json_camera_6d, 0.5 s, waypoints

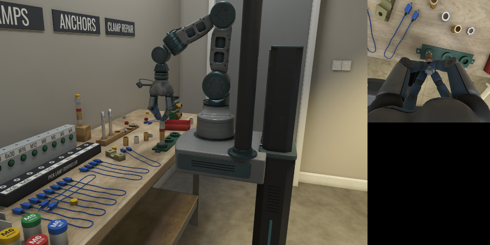R -97 -28 1281, -2 97 26, 78 -15 61, 18, tips 0 -16 156, 19 0 158, 0 21 157, -19 0 157. Base. Camera 452, 1 -97 -26
{"arm": {"position": [-0.097, -0.028, 1.281], "rotation": [-0.627, -0.213, 0.750, 0.779, -0.150, 0.609], "gripper": 0.018, "thumb": [0.000, -0.016, 0.156], "index": [0.019, 0.000, 0.158], "middle": [0.000, 0.021, 0.157], "ring": [-0.019, 0.000, 0.157]}, "base": [0.000, 0.000, 0.000]}

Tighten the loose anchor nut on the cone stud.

{"arm": {"position": [-0.097, -0.028, 1.282], "rotation": [-0.170, -0.257, 0.951, 0.985, -0.032, 0.168], "gripper": 0.023, "thumb": [0.000, -0.020, 0.156], "index": [0.022, 0.000, 0.158], "middle": [0.000, 0.024, 0.158], "ring": [-0.022, 0.000, 0.158]}, "base": [0.000, 0.000, -0.001]}
